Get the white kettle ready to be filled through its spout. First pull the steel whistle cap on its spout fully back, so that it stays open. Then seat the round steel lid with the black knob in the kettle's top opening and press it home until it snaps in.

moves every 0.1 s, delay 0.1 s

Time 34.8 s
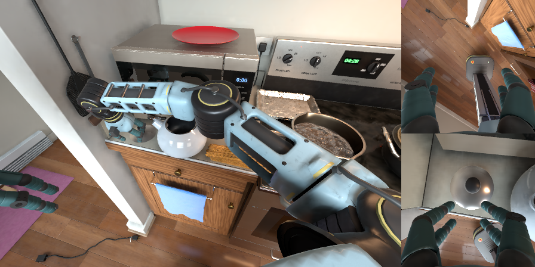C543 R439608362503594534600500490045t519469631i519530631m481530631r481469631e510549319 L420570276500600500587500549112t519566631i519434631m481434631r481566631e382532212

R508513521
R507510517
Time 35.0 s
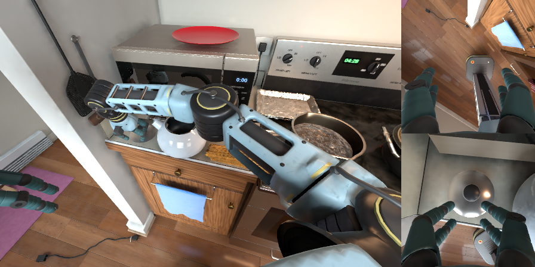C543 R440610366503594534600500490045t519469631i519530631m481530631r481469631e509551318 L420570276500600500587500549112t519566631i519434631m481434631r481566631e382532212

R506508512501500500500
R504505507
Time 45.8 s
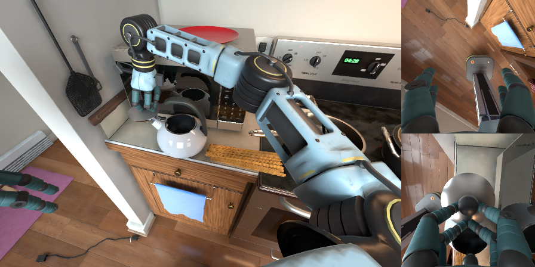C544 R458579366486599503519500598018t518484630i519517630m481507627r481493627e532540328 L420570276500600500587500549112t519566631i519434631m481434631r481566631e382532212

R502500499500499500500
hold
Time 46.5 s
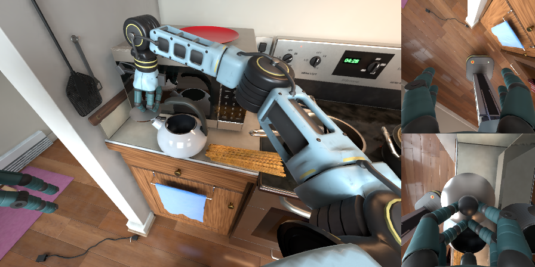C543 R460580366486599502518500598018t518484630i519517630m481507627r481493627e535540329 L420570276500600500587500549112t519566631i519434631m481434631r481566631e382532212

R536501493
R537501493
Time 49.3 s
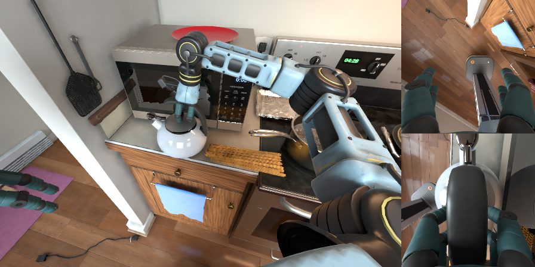C543 R489587361486599502517500599018t518484630i519517630m481507627r481493627e566546329 L420570276500600500587500549112t519566631i519434631m481434631r481566631e382532212

R502499498
R502500498
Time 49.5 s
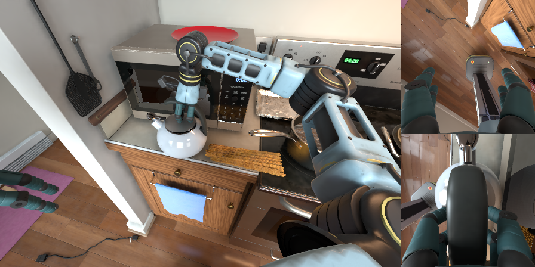C543 R489587361486599502517500599018t518484630i519517630m481507627r481493627e566546329 L420570276500600500587500549112t519566631i519434631m481434631r481566631e382532212

R501502498
R501504499
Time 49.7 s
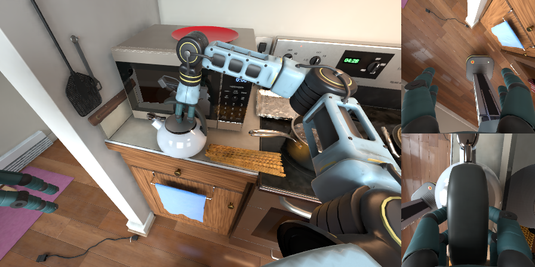C543 R490587361486599502517500599018t518484630i519517630m481507627r481493627e566546329 L420570276500600500587500549112t519566631i519434631m481434631r481566631e382532212

R501505499
R501506499
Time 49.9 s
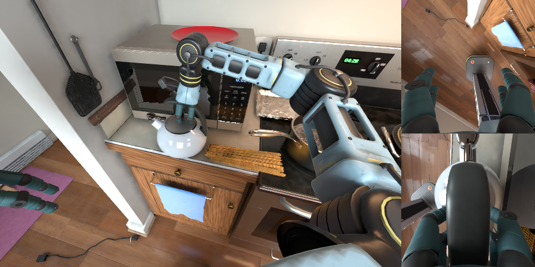C543 R490588361486599502517500599017t518484630i519517630m481507627r481493627e566546329 L420570276500600500587500549112t519566631i519434631m481434631r481566631e382532212

R501507499
R500510499
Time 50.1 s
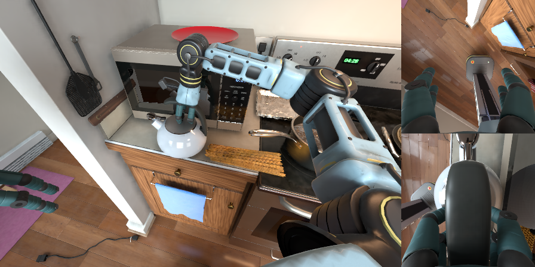C543 R489588361486599503517500599017t518484630i519517630m481507627r481493627e567547330 L420570276500600500587500549112t519566631i519434631m481434631r481566631e381532213

R500511499
R500512499
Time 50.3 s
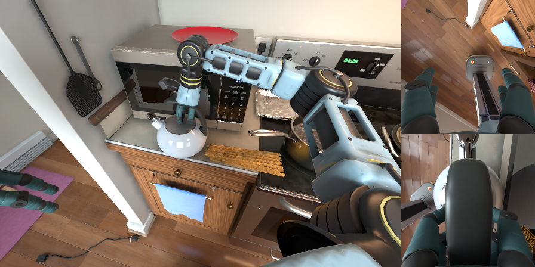C543 R489589361485599503517500599017t518484630i519518630m481507627r481493627e567547330 L420570276500600500587500549112t519566631i519434631m481434631r481566631e381532213

R500512500
hold
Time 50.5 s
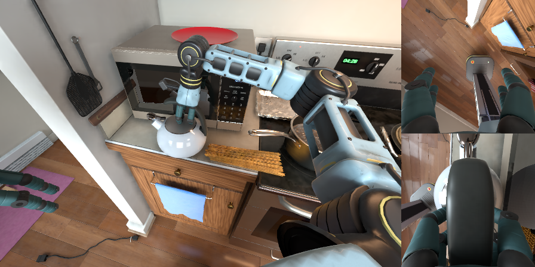C543 R489589362485599503517499598017t518485630i519518630m481507627r481493627e567547330 L420570277500600500587500549112t519566631i519434631m481434631r481566631e381532214

hold
R500506500
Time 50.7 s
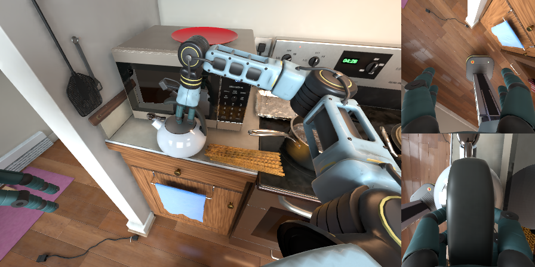C543 R489589362485599503517499598017t518484629i519518630m481507627r481493627e567547331 L420570277500600500587500549112t519566631i519434631m481434631r481566631e381532214

R500501500t500505499i500490498r500502500
R500500500t500502500i500497500m500499500r500501500
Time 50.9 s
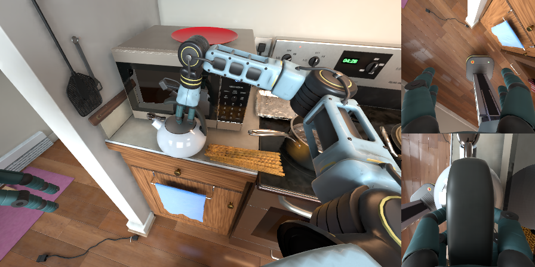C543 R489589362485599503517500598018t518484630i519518630m481507627r481493627e567547330 L420570277500600500587500549112t519566631i519434631m481434631r481566631e381532214

Rt500499500i500501500m500501500r500499500
R500500499t500497500i500504500m500503500r500497500
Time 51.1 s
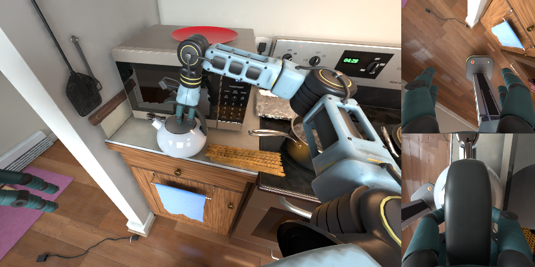C543 R489588361485599502517500599018t518484630i519518630m481507628r481493627e567547330 L420570277500600500587500549112t519566631i519434631m481434631r481566631e381532213

Rt500495500i500506500m500505500r500495500
Rt500489500i500512500m500515502r500485502
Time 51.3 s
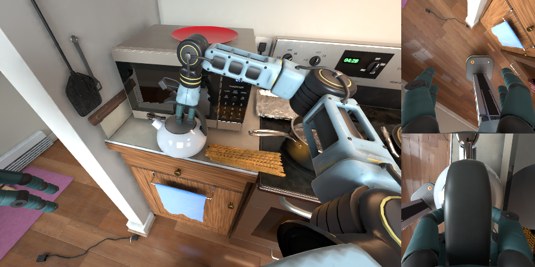C543 R489588361486599502517500599021t518482630i519519630m481508627r481491627e566547330 L420570276500600500587500549112t519566631i519434631m481434631r481566631e381532213

Rt500488501i500514501m500516503r500485503
Ri500508501m500517503r500485503
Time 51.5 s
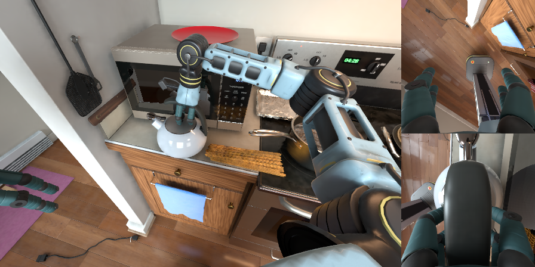C543 R489588361486599502517500599033t518476630i519525630m481514628r481485628e567547329 L420570276500600500587500549112t519566631i519434631m481434631r481566631e382532213

Rt500498501i500500501m500515503
Rm500513502
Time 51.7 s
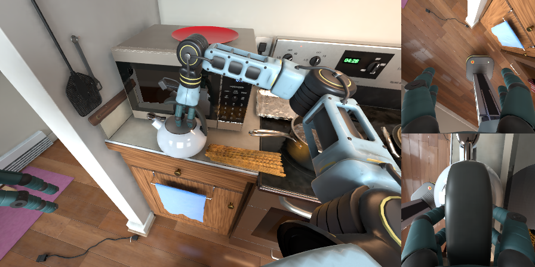C543 R489588361486599502517500599044t518470631i519531631m481523630r481476630e567547329 L420570276500600500587500549112t519566631i519434631m481434631r481566631e382532213

R501499499t500495500i500504500m500512501r500490501e499496500
R501494499t500483500i500517500m500517500r500481501
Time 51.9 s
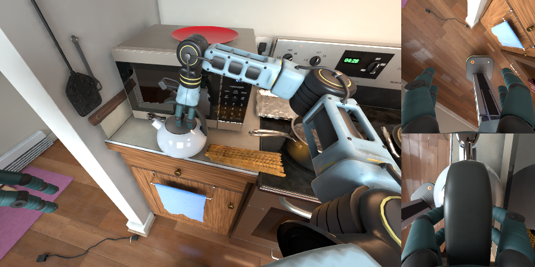C543 R489588361486599502517500599041t518471631i519529631m481530631r481474631e567547329 L420570276500600500587500549112t519566631i519434631m481434631r481566631e382532212

R501487499i500518500r500482500
R501478499i500513500
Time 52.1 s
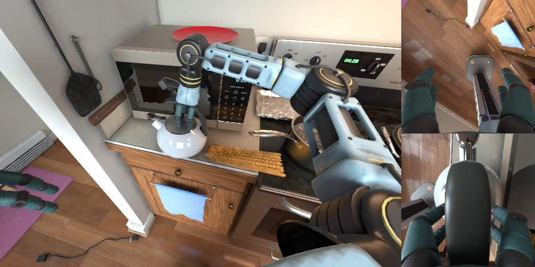C543 R490588361486599502517500599059t518462631i519537631m481539631r481464632e567546329 L420570276500600500587500549112t519566631i519434631m481434631r481566631e382532212

R500470499
R500461499
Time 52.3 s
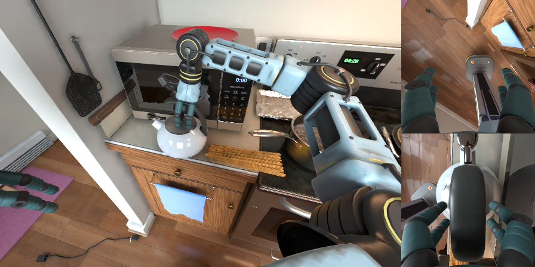C543 R490584361486599502517500599074t518455631i519545631m481545631r481456631e566545329 L420570276500600500587500549112t519566631i519434631m481434631r481566631e381532212

R500453498
R502447496501500500500
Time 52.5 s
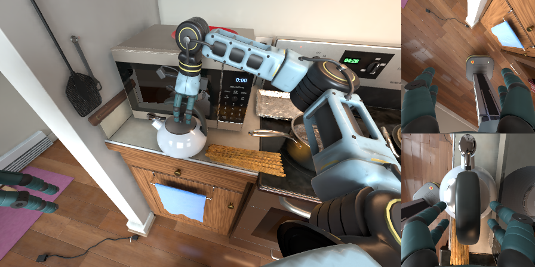C543 R490578361486599502517500599075t518454631i519546631m481545631r481455631e565543329 L420570276500600500587500549112t519566631i519434631m481434631r481566631e381532212

R505443492503500502500
R511446482507500504500
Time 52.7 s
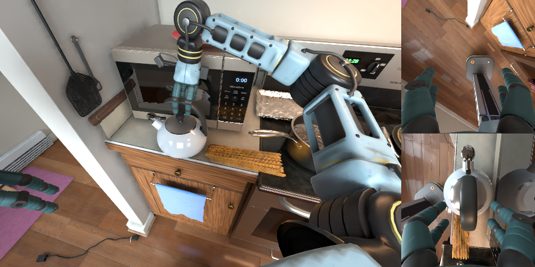C544 R490569360486599503517500599075t518454631i519546631m481545631r481455631e564540329 L420570276500600500587500549112t519566631i519434631m481434631r481566631e382532212

R518451471511500507500
R522458464513500508500
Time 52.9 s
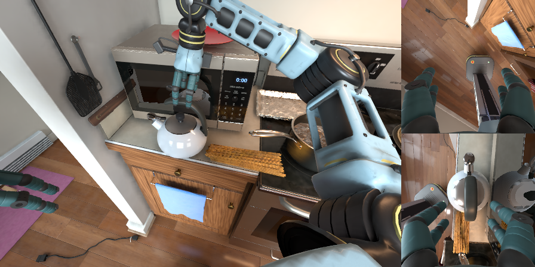C544 R491561358483598507517496598075t518454631i519546631m481545631r481455631e565537328 L420570276500600500587500549112t519566631i519434631m481434631r481566631e382532212

R524464464514500508500
R519472470511500507500
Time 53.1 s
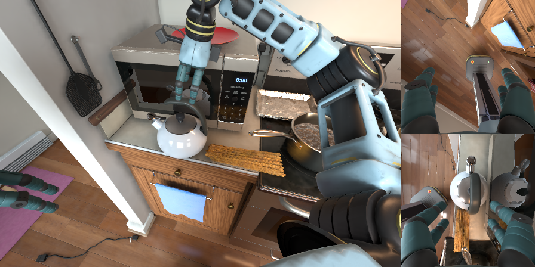C543 R495554352479597514518489598075t518454631i519546631m481545631r481455631e570535326 L420570276500600500587500549112t519566631i519434631m481434631r481566631e382532212

R514481479508500505500e520495490
R507490488
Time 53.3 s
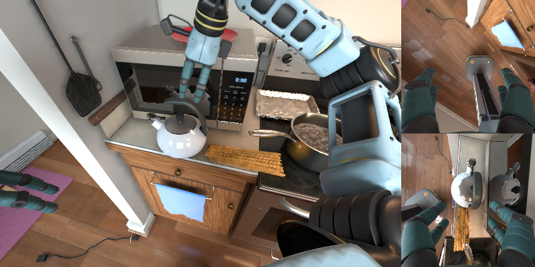C543 R497549348475595521518483597075t518454631i519546631m481545631r481455631e575535324 L420570276500600500587500549112t519566631i519434631m481434631r481566631e381532213

hold
hold
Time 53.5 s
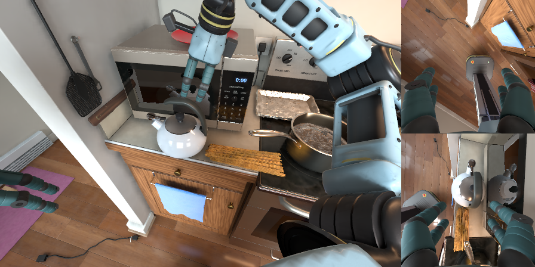C543 R498548346474594523518481596075t518454631i519546631m481545631r481455631e578534323 L420570276500600500587500549112t519566631i519434631m481434631r481566631e381532213

hold
hold
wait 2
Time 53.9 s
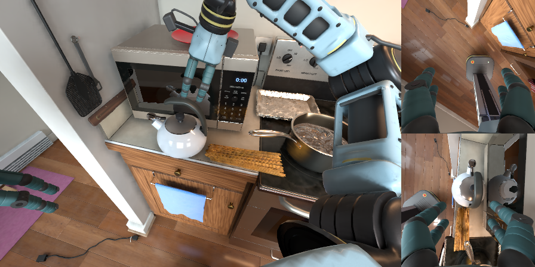C543 R499547346474594523518482597075t518454631i519546631m481545631r481455631e579534322 L420570276500600500587500549112t519566631i519434631m481434631r481566631e381532213

hold
hold
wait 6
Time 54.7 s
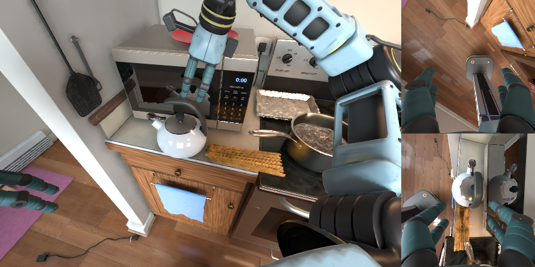C543 R499547346474594523518482597075t518454631i519546631m481545631r481455631e579534322 L420570276500600500587500549112t519566631i519434631m481434631r481566631e381532213

hold
hold
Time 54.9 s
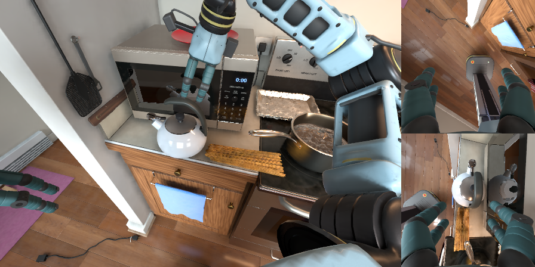C543 R499548346474594523518482597075t518454631i519546631m481545631r481455631e579534322 L420570276500600500587500549112t519566631i519434631m481434631r481566631e381532213

done
